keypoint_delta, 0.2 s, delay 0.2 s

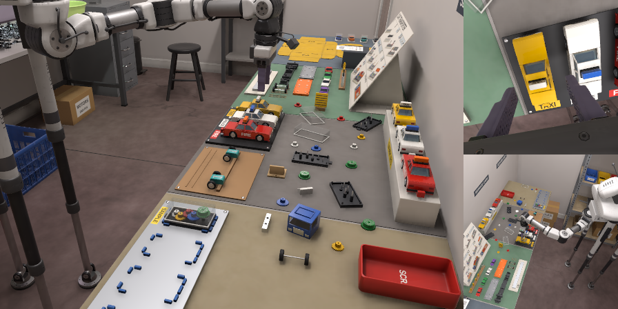R 101 403 1212, -1 100 0, -27 0 -96, 62. Base. Camera 1322, 0 47 88, 100 -1 0

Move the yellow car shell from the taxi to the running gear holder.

R496537505
